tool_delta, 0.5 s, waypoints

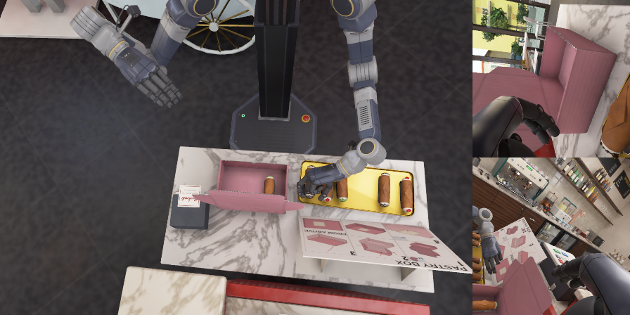R -264 764 465, 32 91 -27, 69 -42 -59, 96, tips 15 -12 123, 21 106 124, 4 106 125, -13 107 122, -28 104 102. L 143 1098 248, -25 74 -62, 96 14 -23, 43, tips 15 -18 124, 24 -76 126, 6 -76 125, -10 -40 66, -21 -39 59. Base. Camera 1195, -9 94 33, 100 10 0

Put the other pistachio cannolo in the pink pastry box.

R500500500500500500500t500500500i500500500r500500500 L560595441496526487499t500500500i500500500r500500499l500500500 B500500500
